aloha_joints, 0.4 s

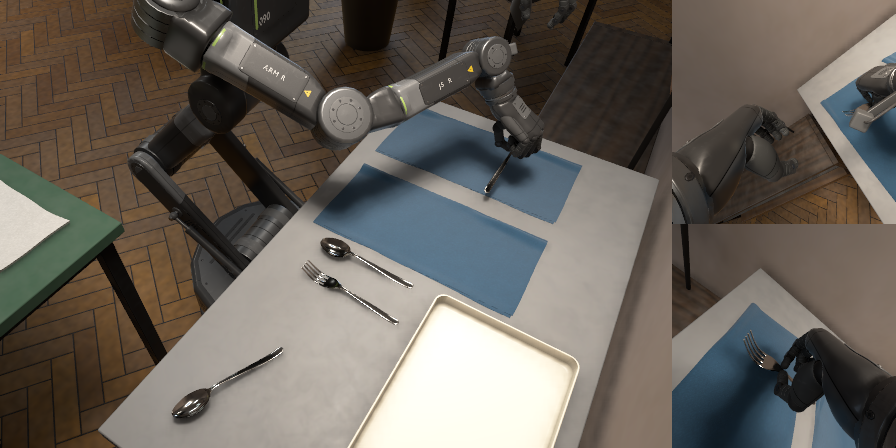R joints 63 -8 -62 62 16 -83 62, 583 94 53, -1 -1 -100, 100 -8 -1, 0, tips 17 35 107, 19 52 109, 6 44 67, -10 42 60, -22 40 54. L joints 60 47 -28 104 53 -98 27, 529 301 244, 0 0 -100, -100 6 0, 39, tips 15 -20 124, 21 -74 125, 4 -74 125, -12 -75 122, -27 -77 109. Torso joints 282. Base. Camera 640 -801 767, -30 58 -75, 88 48 1
[1.052, 0.818, -0.485, 1.819, 0.924, -1.703, 0.471, 0.41, 0.015, -0.020, 0.124, 0.021, -0.074, 0.125, 0.004, -0.074, 0.125, -0.012, -0.075, 0.122, -0.027, -0.077, 0.109, 1.100, -0.137, -1.090, 1.084, 0.279, -1.454, 1.078, 0.00, 0.017, 0.035, 0.107, 0.019, 0.052, 0.109, 0.006, 0.044, 0.067, -0.010, 0.042, 0.060, -0.022, 0.040, 0.054, 0.282, 0.000, 0.000, 0.000]

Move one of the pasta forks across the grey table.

[1.052, 0.817, -0.485, 1.820, 0.924, -1.703, 0.472, 0.41, 0.014, -0.020, 0.124, 0.021, -0.073, 0.125, 0.004, -0.074, 0.125, -0.012, -0.075, 0.122, -0.027, -0.076, 0.109, 1.169, -0.213, -1.292, 0.842, 0.409, -1.257, 1.186, 0.00, 0.018, 0.039, 0.105, 0.020, 0.046, 0.105, 0.006, 0.044, 0.067, -0.010, 0.042, 0.059, -0.021, 0.040, 0.055, 0.283, 0.000, 0.000, 0.000]
